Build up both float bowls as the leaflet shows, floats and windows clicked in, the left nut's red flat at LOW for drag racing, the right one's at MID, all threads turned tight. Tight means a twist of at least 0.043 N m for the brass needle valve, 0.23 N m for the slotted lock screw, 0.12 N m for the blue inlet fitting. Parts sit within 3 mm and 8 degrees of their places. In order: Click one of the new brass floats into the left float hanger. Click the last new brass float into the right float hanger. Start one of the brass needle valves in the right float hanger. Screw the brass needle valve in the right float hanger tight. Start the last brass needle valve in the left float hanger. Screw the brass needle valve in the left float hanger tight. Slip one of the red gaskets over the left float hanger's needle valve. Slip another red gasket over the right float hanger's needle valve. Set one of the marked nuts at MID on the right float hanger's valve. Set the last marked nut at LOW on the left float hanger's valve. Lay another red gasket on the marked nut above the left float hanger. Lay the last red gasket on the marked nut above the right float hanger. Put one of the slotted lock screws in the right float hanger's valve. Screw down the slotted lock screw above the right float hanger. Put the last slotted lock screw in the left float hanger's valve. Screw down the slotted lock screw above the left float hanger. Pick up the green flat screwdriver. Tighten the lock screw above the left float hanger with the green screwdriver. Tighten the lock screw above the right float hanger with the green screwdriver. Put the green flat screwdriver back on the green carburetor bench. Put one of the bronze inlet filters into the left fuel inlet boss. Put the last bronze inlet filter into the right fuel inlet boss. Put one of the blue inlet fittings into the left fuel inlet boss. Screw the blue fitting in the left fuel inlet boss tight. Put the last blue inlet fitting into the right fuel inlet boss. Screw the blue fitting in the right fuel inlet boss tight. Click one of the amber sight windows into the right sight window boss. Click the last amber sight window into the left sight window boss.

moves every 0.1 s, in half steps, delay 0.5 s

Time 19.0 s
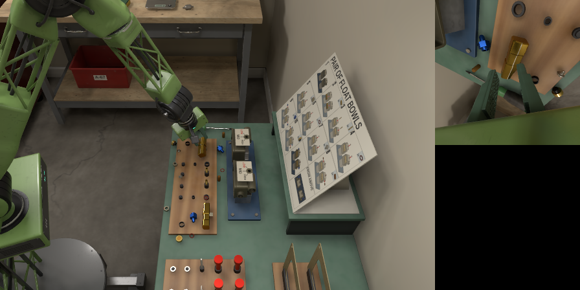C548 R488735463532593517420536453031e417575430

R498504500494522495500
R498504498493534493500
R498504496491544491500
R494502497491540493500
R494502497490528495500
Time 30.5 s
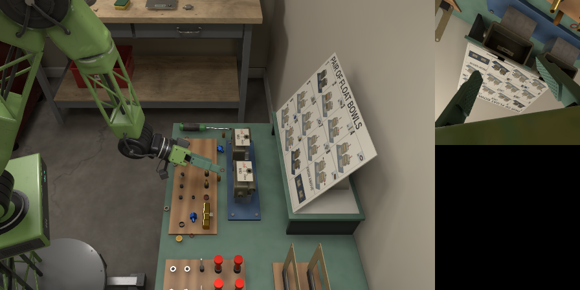C548 R500710415590543495475562574095e416571413

R495500534500494500500 B500500488
R493500538500494500500 B500500486
R494500544500494500500 B500500483
R492500550500492500500 B500500481
R492500552500492500500 B500500480
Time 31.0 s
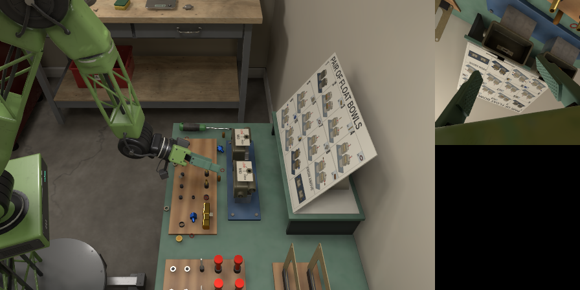C548 R500710415590543495475562574095e416571413

R491500556500490500500 B500500480
R490500560500490500500 B500500479
R491500560500490500500 B500500478
R492500560500490500500 B500500477
R491500559500492500500 B500500477
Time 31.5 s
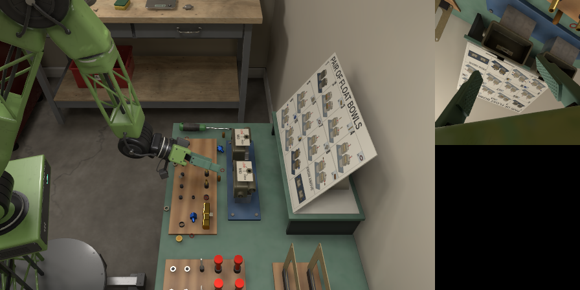C548 R500710416590543495475562574095e416571413

R490500557500492500500 B500500478
R491500555500490500500 B500500480
R493500551500492500500 B500500481
R494500547500492500500 B500500482
R493500541500492500500 B500500484
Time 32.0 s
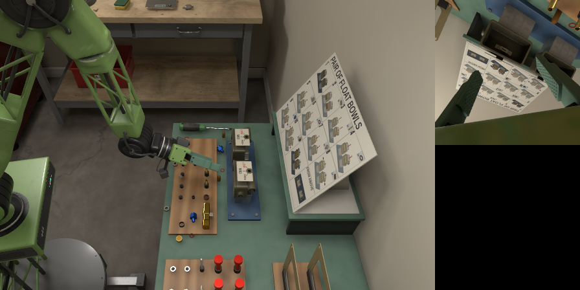C548 R500710416590543495475562574095e416571413

R493500535502494500500 B500500486
R495500531502496500500 B500500489
R498500523500496500500 B500500491
R499500514 B500500494
R499500506 B500500497
